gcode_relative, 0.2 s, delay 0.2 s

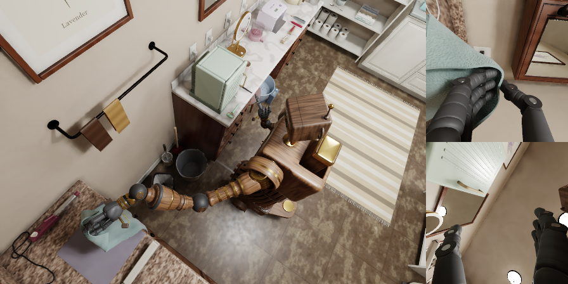R 314 -254 932, 44 9 90, -75 58 31, 126, tips 0 -75 145, 23 74 147, 0 74 147, -23 74 147. L 561 907 1120, 24 97 0, -1 0 100, 4, tips 0 12 145, 23 -10 146, 0 -10 147, -23 -9 147. Camera 197 712 2105, 16 -40 -90, -82 -56 10

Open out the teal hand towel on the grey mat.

T2 G91 G1 X0.0 Y0.0 Z0.0 A0.0 B0.0 C0.0 S2.2
